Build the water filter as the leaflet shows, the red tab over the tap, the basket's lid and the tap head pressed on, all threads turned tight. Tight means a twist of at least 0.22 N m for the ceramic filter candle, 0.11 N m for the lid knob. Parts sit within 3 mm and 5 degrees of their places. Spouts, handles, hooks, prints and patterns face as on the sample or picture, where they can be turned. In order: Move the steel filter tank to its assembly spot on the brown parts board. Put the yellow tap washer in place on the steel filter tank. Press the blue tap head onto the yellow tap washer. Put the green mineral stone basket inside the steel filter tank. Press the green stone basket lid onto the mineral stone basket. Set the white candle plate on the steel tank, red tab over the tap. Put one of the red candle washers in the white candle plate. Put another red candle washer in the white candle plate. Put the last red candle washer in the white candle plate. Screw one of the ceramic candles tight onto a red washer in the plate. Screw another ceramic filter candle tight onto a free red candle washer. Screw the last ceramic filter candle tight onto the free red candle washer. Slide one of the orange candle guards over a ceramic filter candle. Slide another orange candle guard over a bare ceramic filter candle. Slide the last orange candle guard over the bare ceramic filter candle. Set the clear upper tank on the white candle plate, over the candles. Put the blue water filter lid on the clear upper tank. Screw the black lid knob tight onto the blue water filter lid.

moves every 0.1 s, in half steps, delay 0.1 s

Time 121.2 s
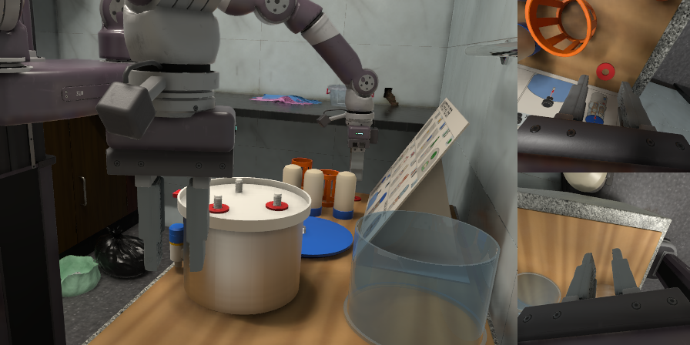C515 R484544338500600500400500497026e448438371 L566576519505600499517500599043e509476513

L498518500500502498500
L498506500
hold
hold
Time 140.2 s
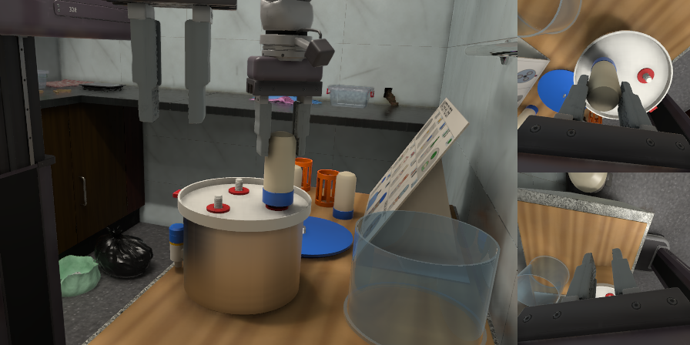C515 R484513337501600500400501497026e448407371 L511534405501600499403501476043e478430446

L498508502500516500500
L498512502500536498500
L498512502500566498500
L498512502500592500500
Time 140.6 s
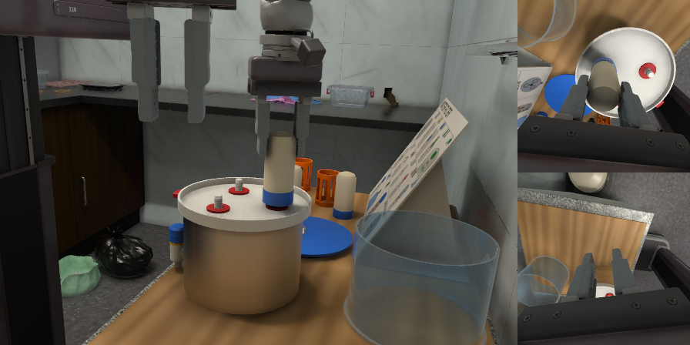C515 R484512337501600500400501497026e448407371 L511534405501600499400501495043e478430446

L498512504500604500500
L498512504500606498500
L498512504500606498500
L498512502500606498500
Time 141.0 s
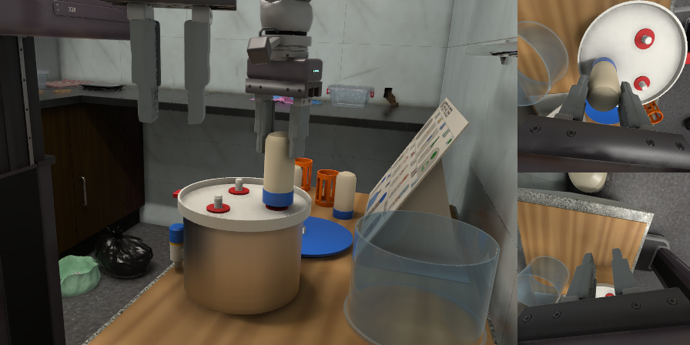C515 R484513337501600500400501497026e448407371 L511534405501600499424501565043e478430446

L498512502500606498500
L498512502500608498500
L500512502502608498500
L500512502502606498500
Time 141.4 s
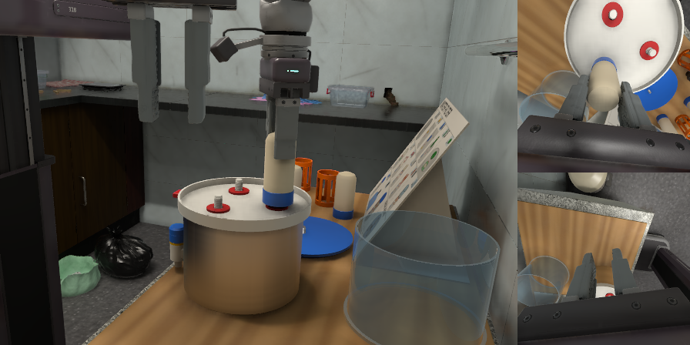C515 R484513337501600500400501497026e448407371 L511534406501600499482501598043e478430446

L500510502500606500500
L498510502500606500500
L498510502500608500500
L498510502502608498500
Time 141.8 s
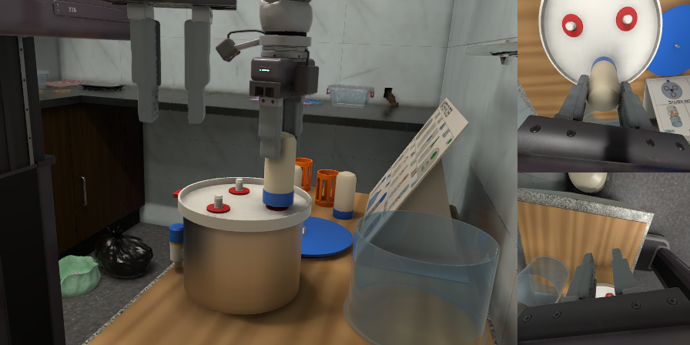C515 R484513337501600500400500497026e448407371 L511534406501600499564500577043e478431446

L498510502502606498500
L498510502502606498500
L498510502502606498500
L498510502502606498500
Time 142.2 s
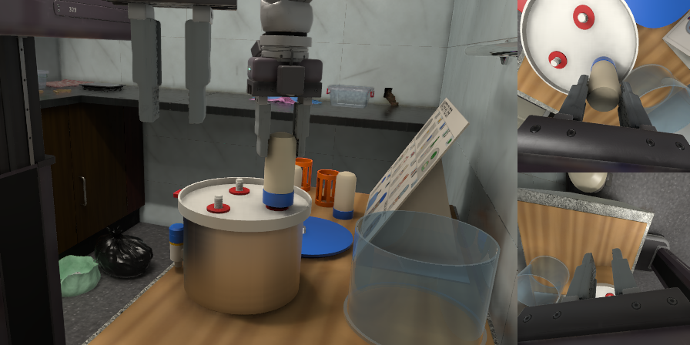C515 R484513337500600500400500497026e448407371 L511534406501600499600499509043e478431446

L498510502502606498500
L498510502502608498500
L496510502500608498500
L496510502500606498500
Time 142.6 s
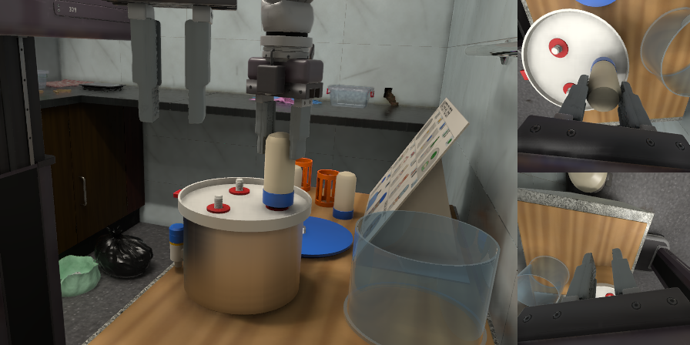C515 R484513337501600500400500497026e448407371 L511534406501600499582499443043e478431446

L496510502500606498500
L496508502500606498500
L496508502500606498500
L496508502500606498500
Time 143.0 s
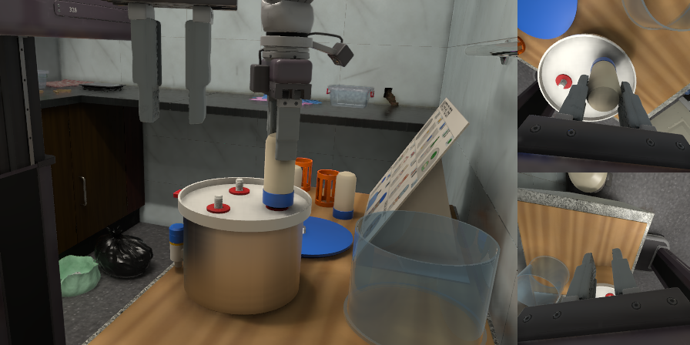C515 R484513337500600500400500497026e448407371 L511535405501600499519499402043e478431446

L496508502500604498500
L496508504502594498500
R498498502 L496508504502560500500
L496510504500526500510
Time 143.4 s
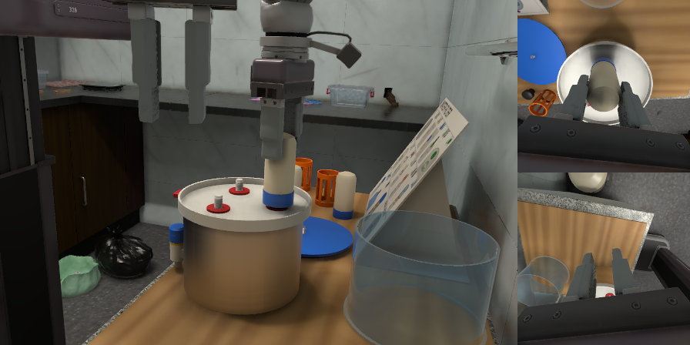C515 R484513337500600500400500497026e448407371 L511535405501600499443500418043e478431446

L496508504500508500508
L498502502500500500500
L496492504500484500500
L496488504500466500500
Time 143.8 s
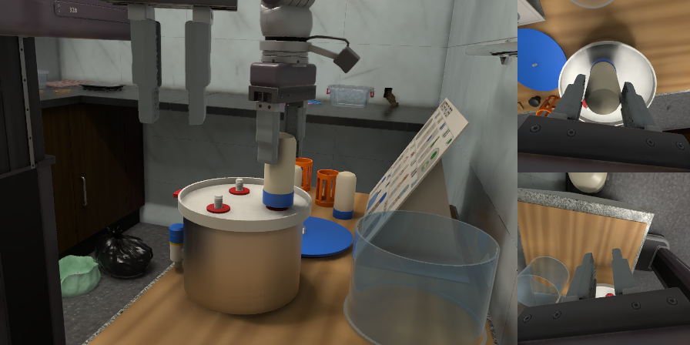C515 R484513337500600500400500497026e448407371 L511536405501600499439500420051e478431446

L496490504500434502500
L498494502500406502500
L498498502500394500500
L498498502500390500500
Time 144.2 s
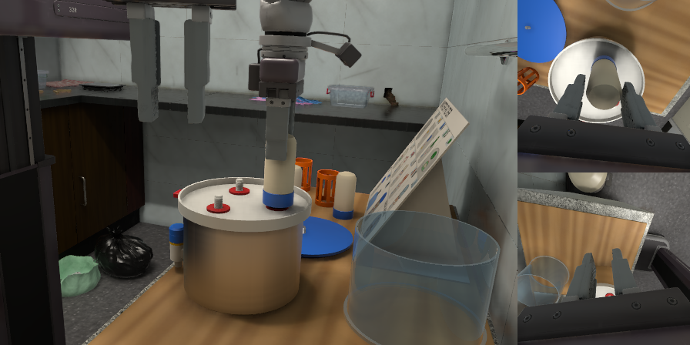C515 R484513337500600500400500497026e448407371 L510534405501600499489499401051e478430446

L498498502500390500500
L500498504500390500500
L498498504500390500500
L498498502498392500500
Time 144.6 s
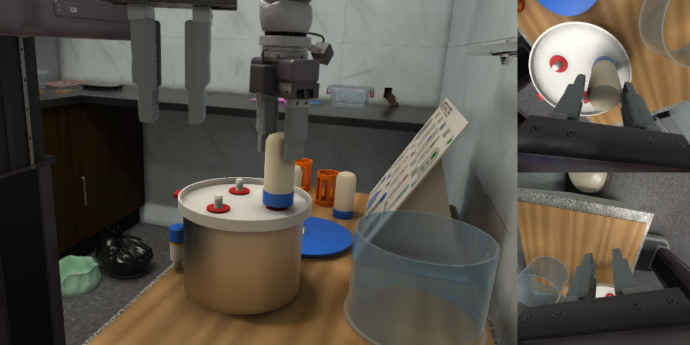C515 R484513337500600500400500497026e448407371 L511534406501600500565499424051e477430446

L498498502498392500500
L498498502500390500500
L498498502500390502500
L498498502500390500500
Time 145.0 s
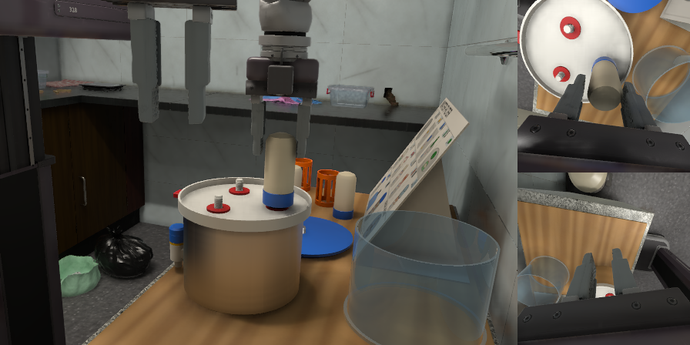C515 R484513337500600500400500497026e448407371 L510534405501600499600499495051e477430446

L498500504500390500500
L498500504498392500500
L498498504498392500500
L498496502500390500500
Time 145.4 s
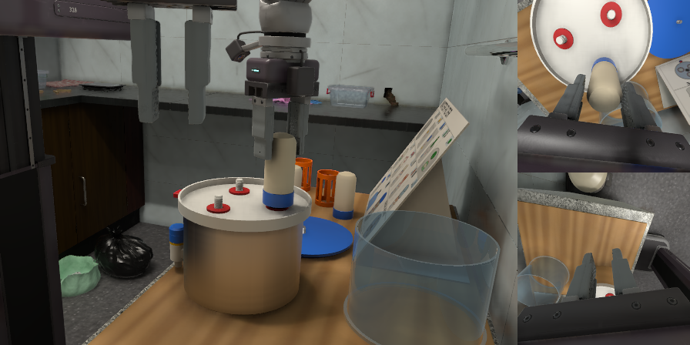C515 R484513337500600500400500497026e448407371 L510535405501600499579500562051e477430446

L498498502500390500500
L500498502498392500500
L498498504498392500500
L498498504498394500500
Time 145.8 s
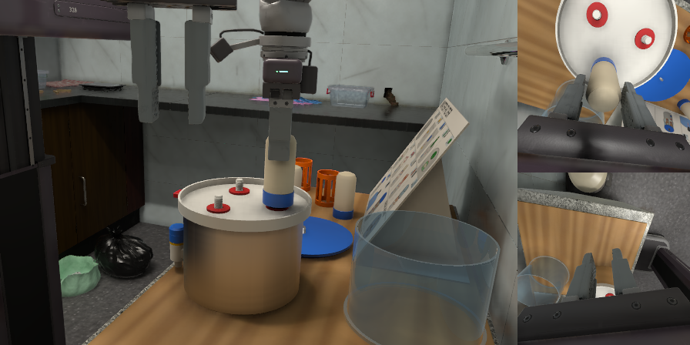C515 R484513337500600500400500497026e448407371 L511534405501600499499501600051e477430446

L498498502500412500500
L498498502500438500500
L498498502498466500500
hold
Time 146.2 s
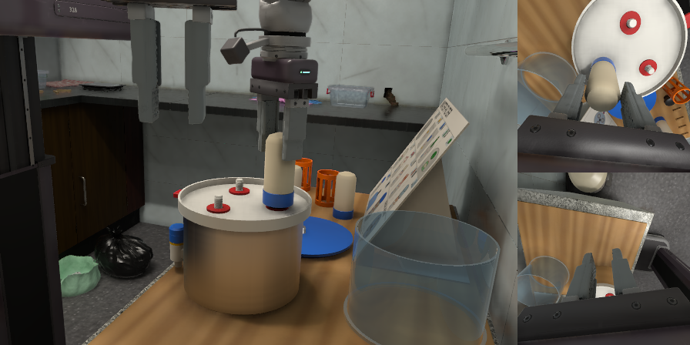C515 R484513337500600500400500497026e448407371 L510534405501600500445501583051e477430446

hold
L498498502500502500488
hold
L498498502500500500500
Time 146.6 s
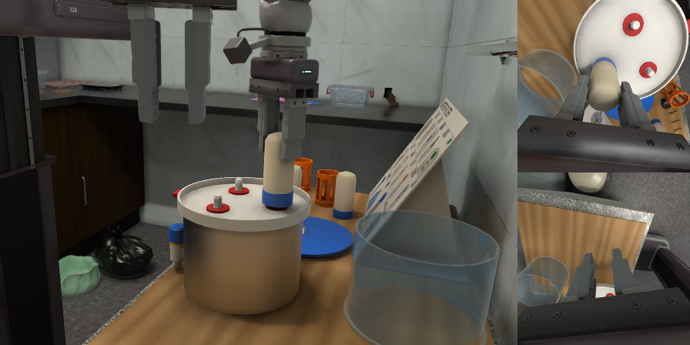C515 R484513337500600500400500497026e448407371 L510534405501600499443501582043e477430446

hold
L498498502500500500495
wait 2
L498506504500516500500
L498512504500536500500
L498514504500564500500
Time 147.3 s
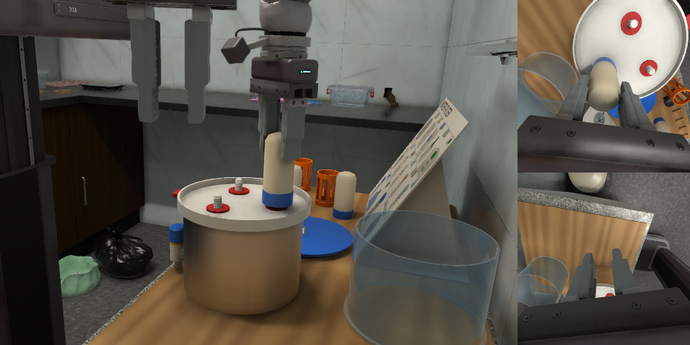C515 R484513337501600500400501497026e448407371 L510534405501600499450501587043e477430446

L498514502500590500500
L500514502500604500500
L500514502500606500500
L500514502500606498500
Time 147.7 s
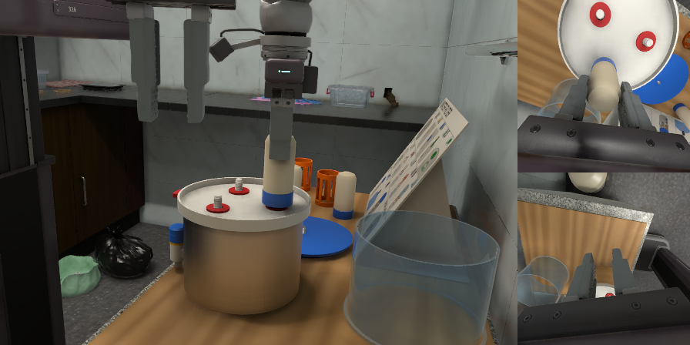C515 R484512337501600500400501497026e448407371 L510534406501600499504501600043e478431446

L500514502500606498500
L498512502500606500500
L498512500500606500500
L498512500502606500500
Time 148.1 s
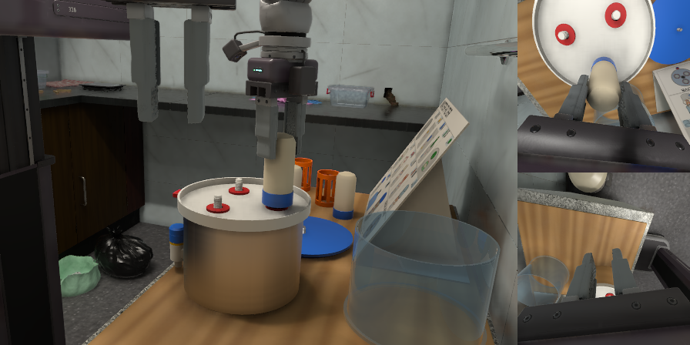C515 R484513337501600500400501497026e448407371 L510535406501600499579500561043e478431446

L498512500502606500500
L498512502500606498500
L496512502500606498500
L496512502500606500500
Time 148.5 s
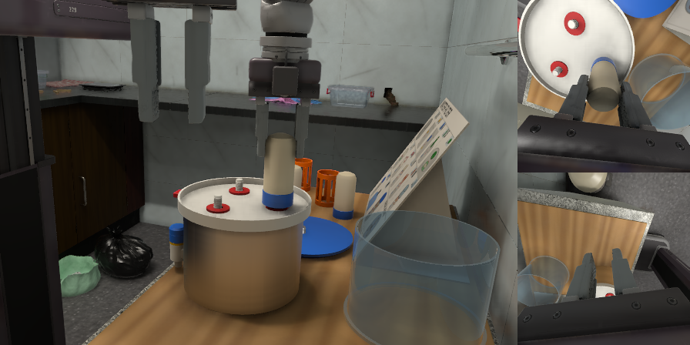C515 R484513337500600500400500497026e448407371 L511535406501600499599499488043e478431446

L496512502502606500500
L496512502502606498500
L496512502500608498500
L496510502500608500500
